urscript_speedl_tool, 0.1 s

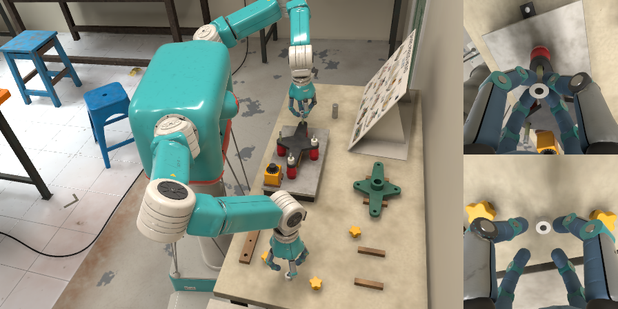R 29 927 608, -1 100 0, 22 0 -98, 39, tips 0 -26 123, 26 0 124, 0 26 123, -26 0 123. L 137 831 1129, 3 100 4, 99 -3 16, 14, tips 0 12 123, 14 0 123, 0 -15 123, -13 0 123. Base. Camera 983, -8 66 75, 99 13 0

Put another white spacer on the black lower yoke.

speedl(in_tool([0.000, 0.000, 0.000, 0.00, 0.00, 0.00]), a=5) # right
rq_move(176) # right
set_thumb([0.000, 0.000, 0.000]) # right
set_index([0.000, 0.000, 0.000]) # right
set_middle([0.000, 0.000, 0.000]) # right
set_ring([0.000, 0.000, 0.000]) # right
speedl(in_tool([-0.005, -0.003, 0.057, 0.00, 0.00, 0.00]), a=5) # left
rq_move(254) # left
set_thumb([0.000, 0.000, 0.000]) # left
set_index([0.000, 0.000, 0.000]) # left
set_middle([0.000, 0.000, 0.000]) # left
set_ring([0.000, 0.000, 0.000]) # left
set_base([0.000, 0.000, 0.00])
